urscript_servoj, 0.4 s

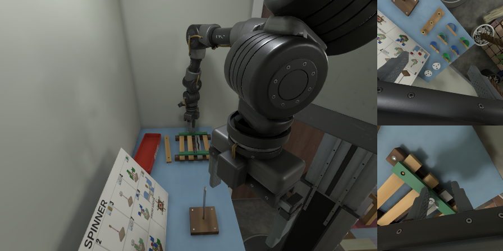R joints 8 91 -96 86 -3 6 -30, 75 -700 64, -1 0 -100, -87 -50 1, 41. L joints 134 -9 -131 104 -33 32 -157, 457 -10 423, 0 0 -100, 0 100 0, 110. Torso joints 936. Base. Camera 628 102 687, -47 -71 -53, -83 56 -1
servoj([0.1452, 1.5921, -1.6797, 1.4961, -0.0469, 0.0974, -0.5315]) # right
rq_move(159) # right
servoj([2.3409, -0.1615, -2.2927, 1.8098, -0.5832, 0.5656, -2.7386]) # left
rq_move(0) # left
set_torso([0.936])
set_base([0.000, 0.000, 0.0000])

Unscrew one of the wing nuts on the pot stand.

servoj([0.1092, 1.6050, -1.7063, 1.6215, 0.0246, -0.0211, -0.5301]) # right
rq_move(158) # right
servoj([2.3418, -0.1619, -2.2917, 1.8108, -0.5834, 0.5654, -2.7372]) # left
set_base([0.000, 0.000, 0.0007])
